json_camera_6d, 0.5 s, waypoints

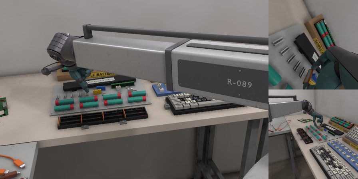R -181 -14 1076, 40 78 48, -20 -43 88, 17, tips 15 20 122, 15 71 123, 6 33 81, -8 30 73, -16 31 64. Base. Camera 494, -4 -89 -44
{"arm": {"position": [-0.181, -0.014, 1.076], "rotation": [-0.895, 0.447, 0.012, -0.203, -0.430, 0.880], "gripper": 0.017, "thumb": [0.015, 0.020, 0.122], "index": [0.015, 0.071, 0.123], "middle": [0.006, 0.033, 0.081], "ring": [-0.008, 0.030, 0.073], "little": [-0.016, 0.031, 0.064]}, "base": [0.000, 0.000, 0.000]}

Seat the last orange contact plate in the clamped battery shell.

{"arm": {"position": [-0.111, -0.006, 1.027], "rotation": [-0.893, 0.449, 0.025, -0.194, -0.434, 0.879], "gripper": 0.002, "thumb": [0.016, 0.034, 0.119], "index": [0.017, 0.057, 0.121], "middle": [0.007, 0.032, 0.073], "ring": [-0.008, 0.028, 0.066], "little": [-0.016, 0.030, 0.059]}, "base": [0.000, 0.000, 0.000]}
